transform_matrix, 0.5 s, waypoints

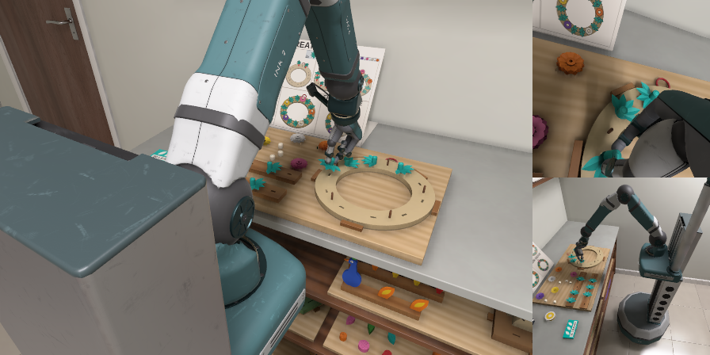R 594 61 86, -23 32 -92, 85 -40 -35, 3, tips 15 34 124, 16 60 125, 6 45 64. Base. Camera -195 -259 595, 69 46 -56, 54 -84 -3
matrix: 0.480 0.846 -0.232 0.594 0.858 -0.399 0.323 0.061 0.181 -0.354 -0.917 0.086; gripper: 0.003; thumb: 0.015 0.034 0.124; index: 0.016 0.060 0.125; middle: 0.006 0.045 0.064
base: 0.000 0.000 0.000

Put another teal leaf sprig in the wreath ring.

matrix: 0.487 0.844 -0.224 0.595 0.854 -0.406 0.326 0.057 0.184 -0.351 -0.918 0.071; gripper: 0.000; thumb: 0.015 0.041 0.122; index: 0.017 0.055 0.123
